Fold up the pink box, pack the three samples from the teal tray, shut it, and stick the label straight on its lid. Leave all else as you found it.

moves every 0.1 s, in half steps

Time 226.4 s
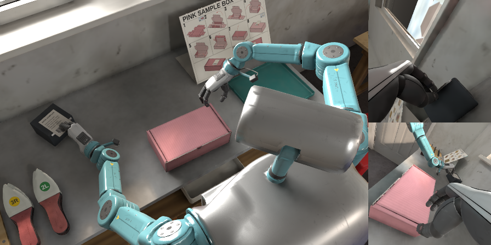C556 R523754449500600491405497469044t515517624i521576625m504576625e606688433 L384769427429550550541587472001t515463624i521448626m504447625e448736333

Li499508497
Li499509497
Lt501490497
hold
hold
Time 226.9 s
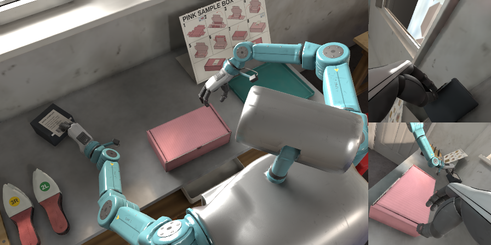C556 R523754449500600491405497469044t515517624i521576625m504576625e606688433 L385769427429550550541587472000t515462624i521448626m504447624e448736333

L504482499
L506464497
L506452497
L502450500
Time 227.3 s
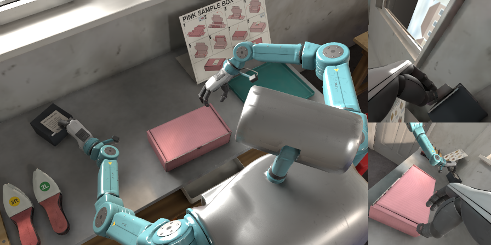C556 R523754449500600491405497469044t515517624i521576625m504576625e606688433 L385761427429550550541587472000t515460623i521450625m504447624e445737329

L496452503
L501452504
R498500502 L536448500
L573446499
